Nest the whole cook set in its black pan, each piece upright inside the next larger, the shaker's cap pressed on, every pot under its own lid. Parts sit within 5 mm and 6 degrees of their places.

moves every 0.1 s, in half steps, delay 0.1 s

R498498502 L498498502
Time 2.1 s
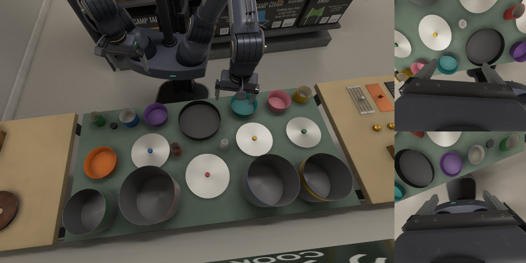C566 R434634375500600500402500519110e390568440 L529645342500600500402500518110e527572419

R498494502 L498492502
R500482502e500482500 L498480502e500482500
R500466504e500464500 L500464502e500464500
R498454504e500456500 L500452502e500456500
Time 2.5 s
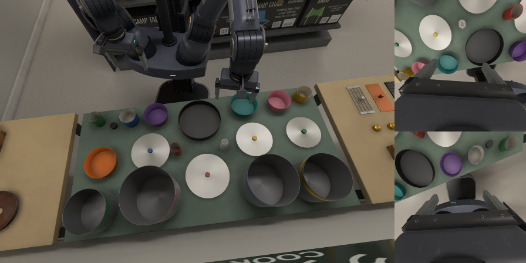C566 R434630375500600500402500519110e390564440 L529641342500600500402500518110e527568419

R498446502e500456500 L498446502e500456500
R498450502e500458500 L498450502e500458500
R500458502e500460500 L500458504e500460500
R500460502e500460500 L500460504e500460500
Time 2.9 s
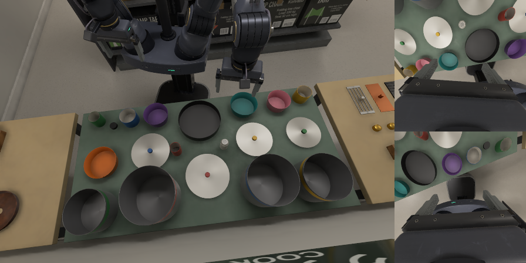C566 R433620375500600500402500519110e390557440 L529632342500600500402500518110e527561419

R500466502e500460498 L498464502e500460498
R498480502e500468498 L498478502e500468496
hold
hold
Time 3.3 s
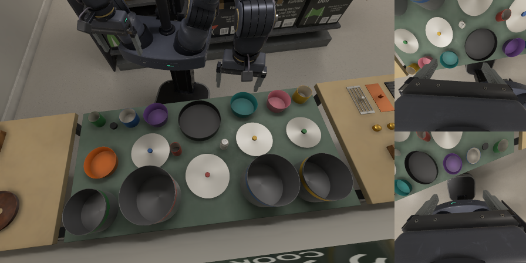C566 R434615375500600500402500519110e390548440 L529626342500600500402500518110e527552419

hold
hold
R496498500500500500460 L494498500500500500460
R488508484500500500460 L474504489498500500460
R475518465498500500460 L451512475498500500460
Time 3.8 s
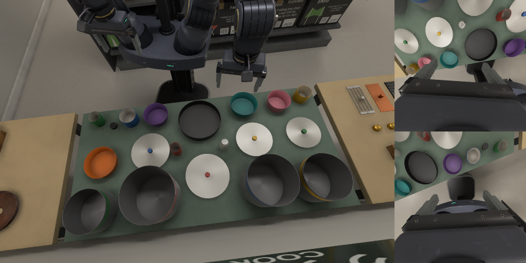C566 R433615375500600500402500519110e390548440 L529626342500600500402500518110e527553419

R462528445496500500460 L429520462498500500500
R454534431494500500460 L415524454494500500460
R450538425492500502460 L405524449490500502460
R450538423490498502460 L403524449490500502463
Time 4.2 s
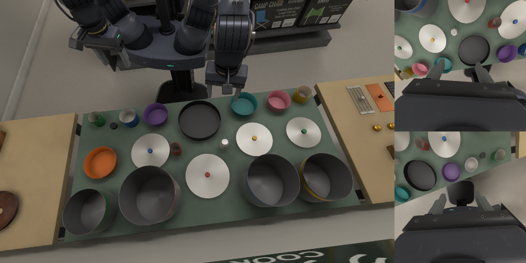C566 R426620363500600498402500519070e391550433 L515630334500600498402500518067e524555411

R452536425488498502500 L407524451490500502500
R450538423488500502500 L407524449488498502500
R452538423488500500500 L407524449488498502500
R450538423488498500500 L405524449488500502500
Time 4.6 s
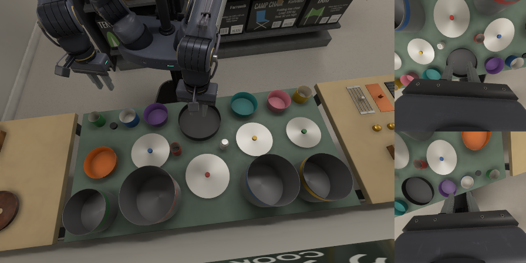C566 R414630343498599490402500518030e391556421 L491637321498599489401500517030e515559398

R452536425488498502500 L409524451488500502500
R452536423488500502500 L407526449488500502500
R452538423488500502500 L409526449490500502500
R452536425490500502500 L411524451490500502500
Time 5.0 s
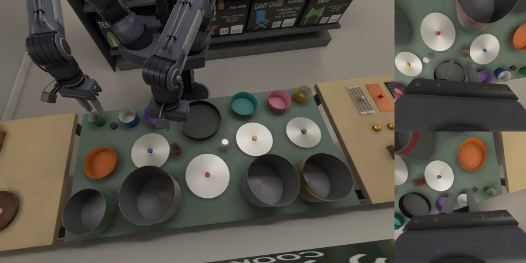C566 R403639326497598481401500517030e390563410 L470643309497598482401500517030e503566387

R452536425490500502500 L409524451490498500500
R456534429490498500500 L411524451490498500500
R458532433 L415522454
R464528445496500500500 L427518462496500502500
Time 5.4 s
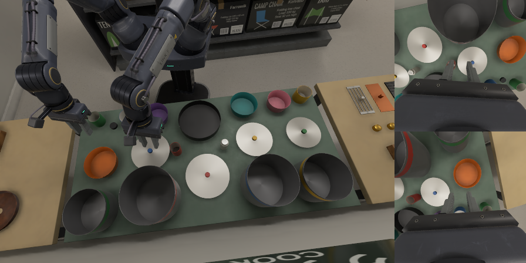C566 R393647309496597475401500516030e388574399 L450649298497597475401501516030e488576378

R473522459 L443514472
R481514469 L457510479
R490506484 L478506491
hold
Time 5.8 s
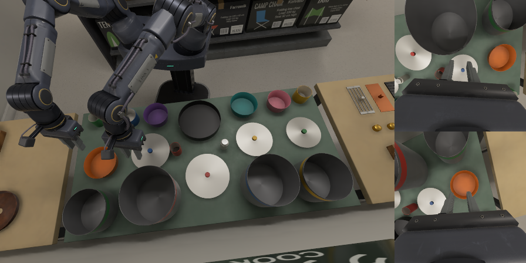C566 R387652300496597474401500516030e387582393 L439652291496597475401500516030e480585374

hold
hold
L502498502
hold
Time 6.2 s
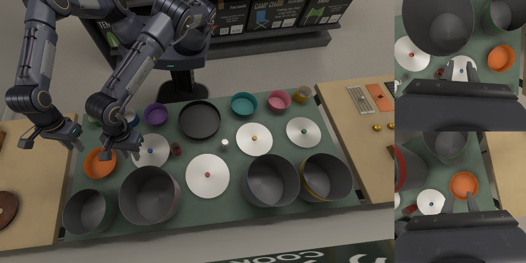C566 R387652300496597474401500516030e387582393 L438652291496597474401500516030e480585374

hold
R502498504 L502496504
hold
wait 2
B504501503
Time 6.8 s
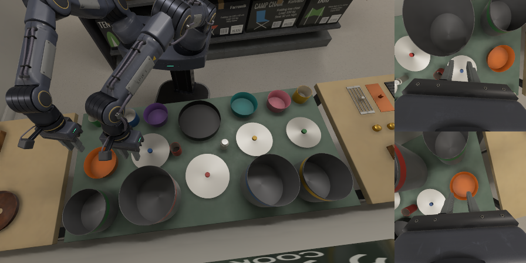C566 R387652300496597474401500516030e387581393 L439652291496597474401500516030e480584374

B514505513
B528509526
R506502496 L506504494 B540513537
B546516543
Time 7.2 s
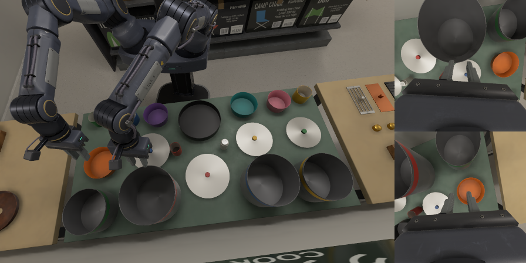C566 R401652285498596474400501509030e394582376 L453652279498597474400500509030e488585364

B544515540
B538513535
B526509526
B511504512
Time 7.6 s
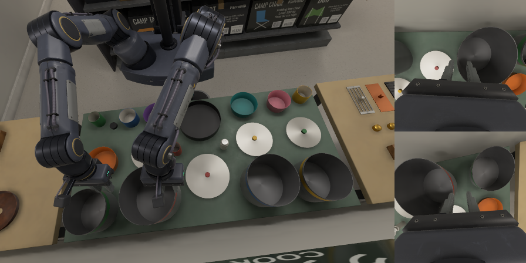C566 R422652263500597474400500499030e405581357 L475652263500597474400500499030e500584354

hold
hold
hold
hold
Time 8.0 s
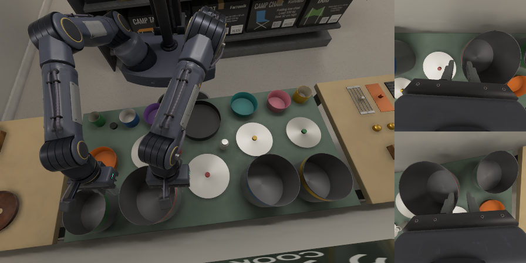C566 R424651263501596474400500498030e408581354 L476651263501597474400500498030e503584352

hold
hold
hold
R500522500 L500522502
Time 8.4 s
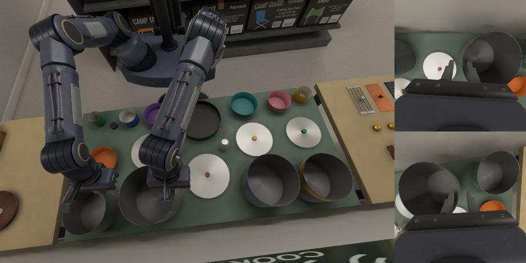C566 R424652262501597474400500498030e408581353 L477652263501597474400500498030e503584352

R500546496 L500546500
R500558496 L500558500
R500554500 L500554500
R498546504 L500546504
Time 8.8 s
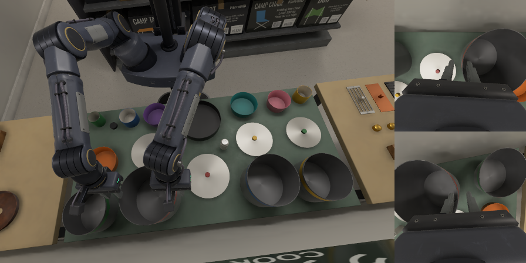C566 R425662261501597474400500498030e408585351 L477662262501597474400500498030e503587350

R498532504 L502532504
R494516502 L508514504
R490504502 L512504504
R488498502 L512498502
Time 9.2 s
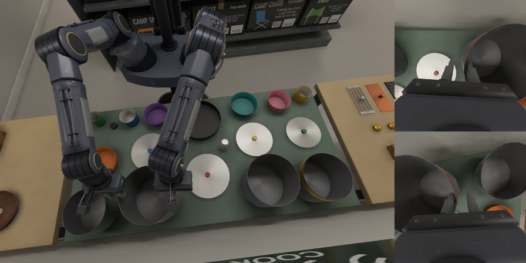C566 R423668261501597474400500498030e407587350 L478668262501597474400500498031e503589349

R490496502 L510498502
R490496502500500502500 L512498502
hold
hold
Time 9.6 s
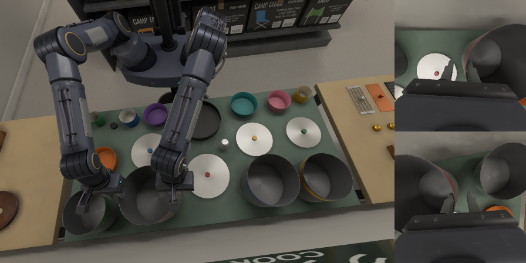C566 R423668261501597474400501498031e407587350 L478668262500597474400499499032e504589349

R492476506 L512476508
R496452516 L516452516
R507430536 L527430535
R518422556 L538424557
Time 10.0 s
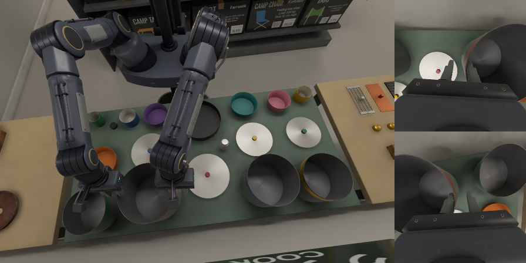C566 R425660265501597474400501498031e407581354 L480660266500597474400499498032e506582353

R526424571 L546426573
R530432583 L552432583
R535444589 L554444586
R537452593 L557454592
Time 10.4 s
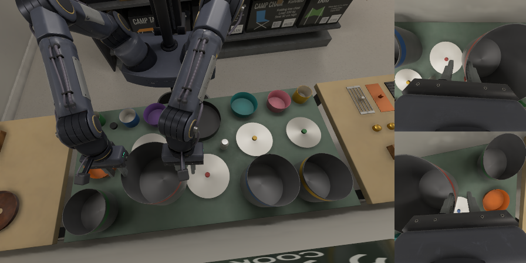C566 R433646282501596474400501498031e408565368 L488646283499596474400499499032e516565369

R537464595 L557464596
R537474597 L557474598
R539482601 L561484602
R541492601 L561494602
